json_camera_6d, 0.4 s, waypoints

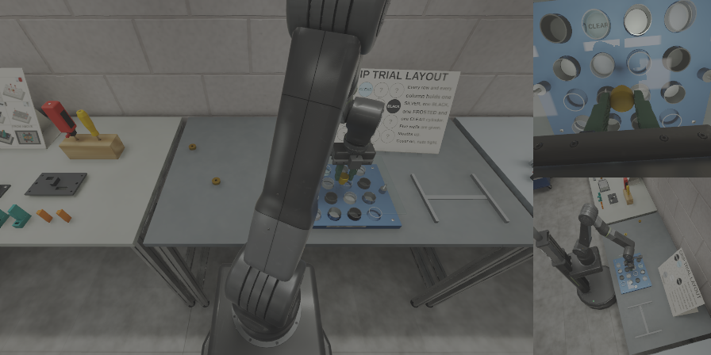R 242 -4 761, 0 66 75, 100 0 0, 31. Base. Head 0 49. Camera 670, 0 -66 -75
{"arm": {"position": [0.242, -0.004, 0.761], "rotation": [-0.001, -0.751, 0.661, 1.000, 0.000, 0.002], "gripper": 0.031}, "base": [0.000, 0.000, 0.000], "head": [-0.001, 0.851]}

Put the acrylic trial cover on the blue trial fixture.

{"arm": {"position": [0.242, 0.001, 0.768], "rotation": [-0.001, -0.751, 0.660, 1.000, -0.001, 0.001], "gripper": 0.000}, "base": [0.000, 0.000, 0.000], "head": [-0.003, 0.850]}
